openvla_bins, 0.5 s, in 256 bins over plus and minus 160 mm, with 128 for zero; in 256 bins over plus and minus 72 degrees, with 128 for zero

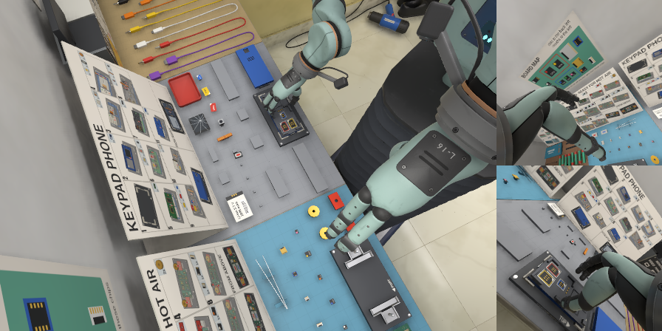R 85 -148 848, 1 34 94, -91 40 -13, 46, tips 13 9 105, 17 70 106, 3 64 104. L 122 36 343, 1 34 94, 71 -66 23, 81, tips 13 10 103, 18 -89 104, 3 -90 105. Base. Camera 799, -1 -34 -94

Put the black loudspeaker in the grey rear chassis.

128 128 128 128 128 128 190 128 116 126 125 139 126 129 112 101 128 128 128 128 128 128 255 128 128 128 128 128 128 128 128 128 128 128 128
